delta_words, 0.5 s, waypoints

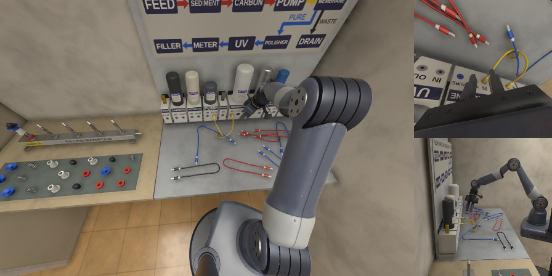R 202 553 545, -27 93 23, -67 -1 -74, 31. Base. Head 23 54. Camera 678, 0 81 58, 100 0 0

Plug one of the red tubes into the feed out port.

R right 118 down 51 near 3 ccw 35 B500500500 E499499
